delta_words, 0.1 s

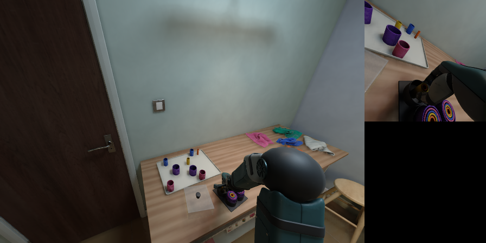R 254 691 493, 1 100 5, 19 -5 98, 11, tips 14 29 124, 15 65 125, 6 45 64. Base. Camera 1530, 0 44 90, 100 0 0

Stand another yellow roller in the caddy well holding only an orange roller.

R right 0 tipaway 0 open 2t499498500i500502500m500500500 B500500500
